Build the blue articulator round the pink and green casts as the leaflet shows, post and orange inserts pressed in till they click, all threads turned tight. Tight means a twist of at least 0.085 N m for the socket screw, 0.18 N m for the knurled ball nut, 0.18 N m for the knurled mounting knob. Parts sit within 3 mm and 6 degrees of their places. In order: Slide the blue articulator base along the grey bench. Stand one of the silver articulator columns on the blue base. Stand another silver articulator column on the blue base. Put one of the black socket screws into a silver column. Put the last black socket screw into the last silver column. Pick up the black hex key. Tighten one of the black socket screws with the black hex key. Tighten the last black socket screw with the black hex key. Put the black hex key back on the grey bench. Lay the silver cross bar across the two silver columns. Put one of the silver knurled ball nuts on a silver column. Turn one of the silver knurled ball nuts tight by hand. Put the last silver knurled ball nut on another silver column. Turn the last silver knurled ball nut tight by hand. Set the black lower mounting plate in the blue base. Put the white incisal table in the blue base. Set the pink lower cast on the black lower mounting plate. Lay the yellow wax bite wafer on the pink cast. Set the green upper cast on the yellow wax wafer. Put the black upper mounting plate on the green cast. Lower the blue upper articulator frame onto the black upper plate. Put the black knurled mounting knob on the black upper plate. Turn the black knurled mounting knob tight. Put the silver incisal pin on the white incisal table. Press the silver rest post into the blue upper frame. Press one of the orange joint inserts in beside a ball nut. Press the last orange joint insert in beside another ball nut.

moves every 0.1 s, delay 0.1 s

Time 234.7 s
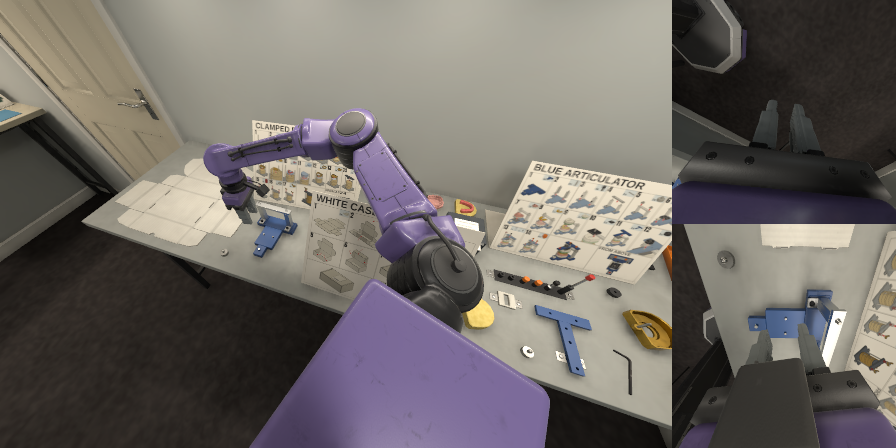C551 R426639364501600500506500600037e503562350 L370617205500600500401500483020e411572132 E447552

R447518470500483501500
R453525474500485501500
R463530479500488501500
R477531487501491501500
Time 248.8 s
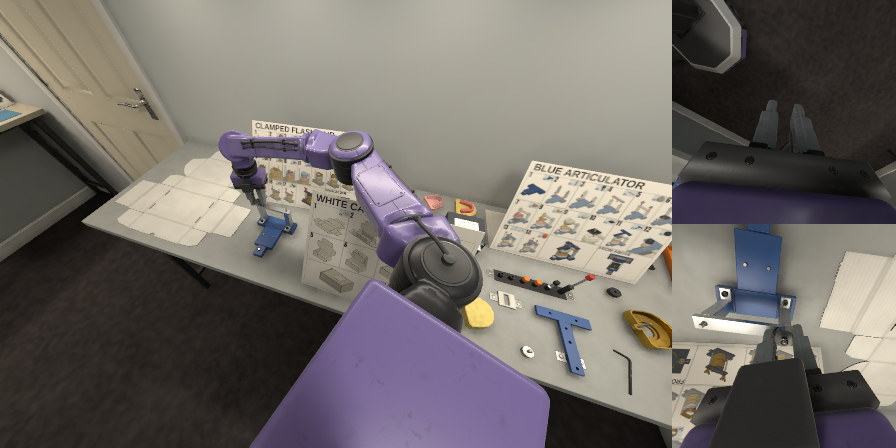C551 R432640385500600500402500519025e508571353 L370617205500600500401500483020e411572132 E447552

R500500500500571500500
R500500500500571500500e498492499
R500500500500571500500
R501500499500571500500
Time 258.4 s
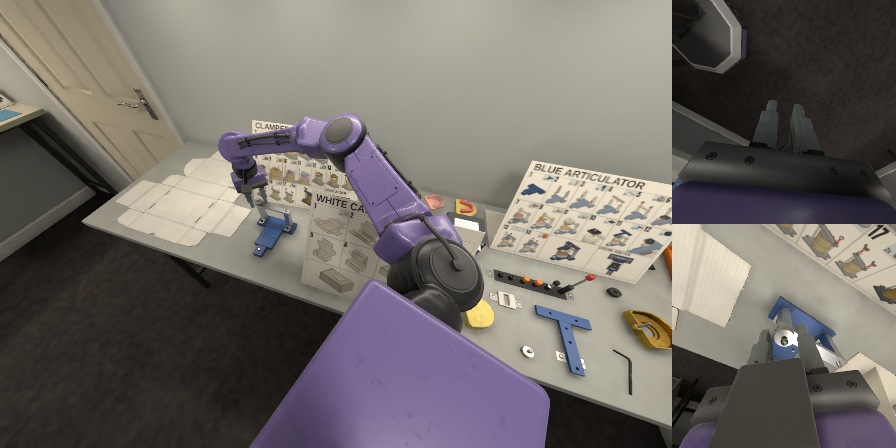C551 R432641385500600500580500560035e506563352 L370617205500600500401500483020e411572132 E447552

R500500500500429500500
R500500500500430500500
R500500500500430500500e504511502
R500500500500430500500
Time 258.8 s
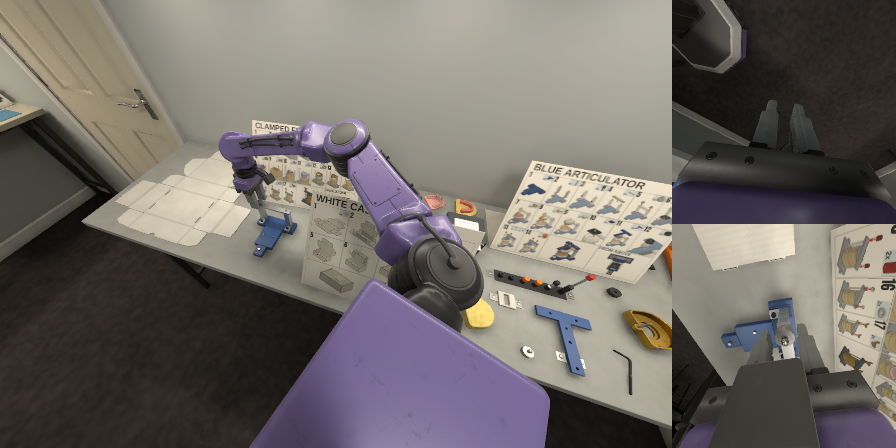C551 R432641385500600500520500598035e507565352 L370617205500600500401500483020e411572132 E447552

R500500500500429500500
R500500501500429500500
R500500500500429500500e504510501
R501500500501429500500
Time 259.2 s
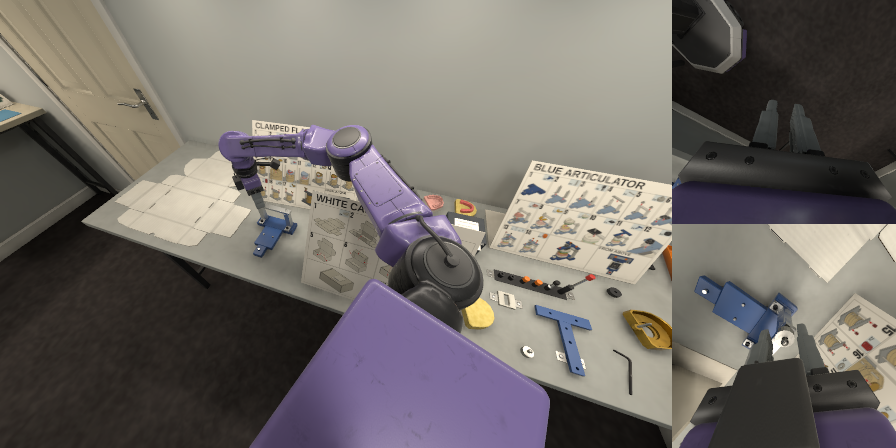C551 R432641385500600499433501574035e508569353 L370617205500600500401500483020e411572132 E447552

R501500500501429500500
R501500500500429500500
R500500500500429500500e502509501 Le499500500
R500500500500429500500
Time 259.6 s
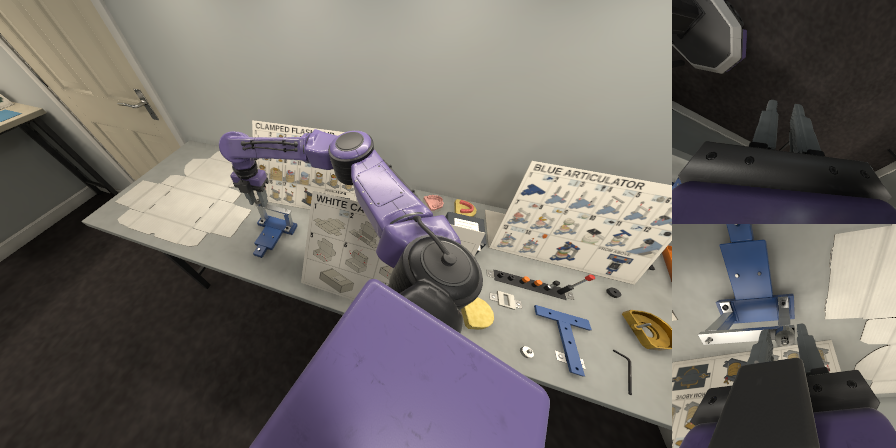C551 R433641385501600500400501501035e509572353 L370617205500600500401500483020e411572132 E447552

R500500500500429501500
R500500500500429500500e502510500
R500500500500431500500
R500500500500442500500
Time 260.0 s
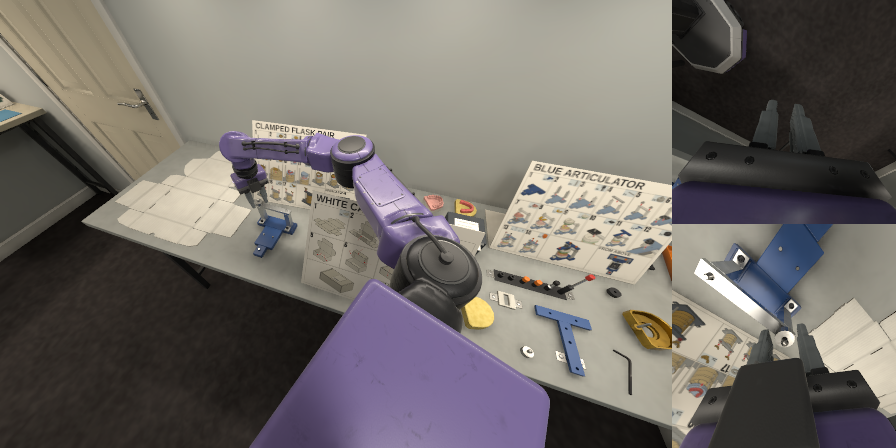C551 R432641385500600500432500427035e509575353 L370617205500600500401500483020e411572132 E447552

R500500500500455500500
R500500500500473500500
R500500500500489500465
R500500500500507500500
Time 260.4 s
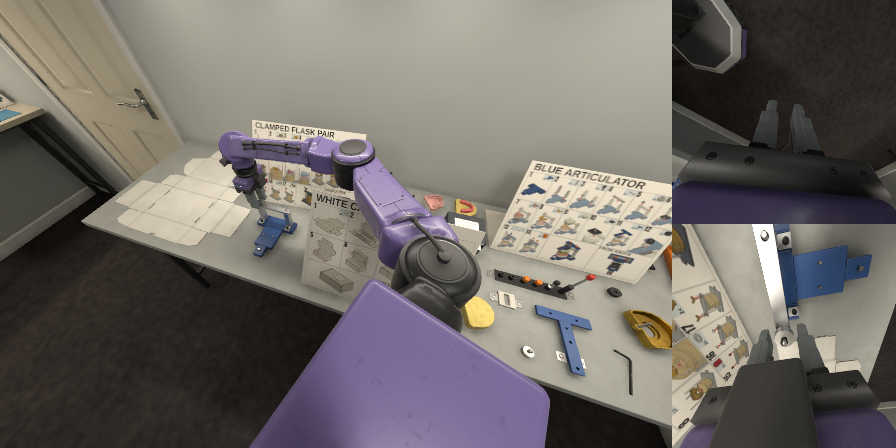C551 R433640385500600500475500403034e509576353 L370616205500600500401500483020e411572132 E447552

R500500500500523500500
R500500500500542500500e499498500
R500500500500557500500
R500500500500567500500
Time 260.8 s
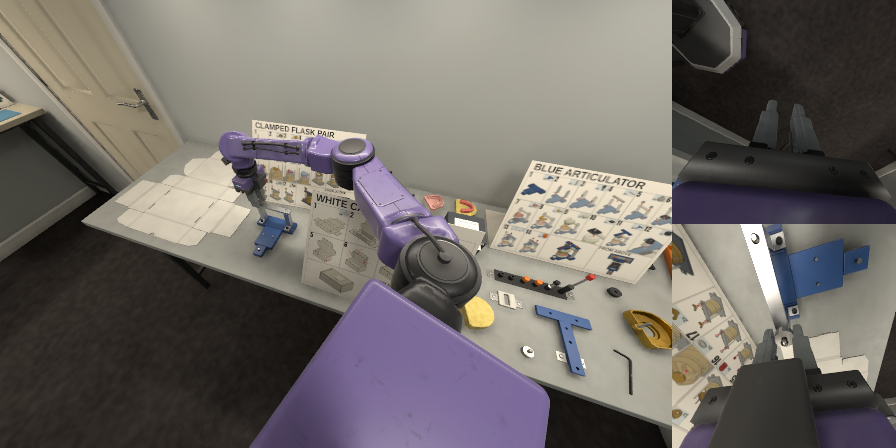C551 R432641385500600500456500410024e509575353 L370616205500600500401500483020e411572132 E447552

R500500500500570500500e498493500
R500500500500571500500
R500500500500571500500
R500500500500571500500e499493500
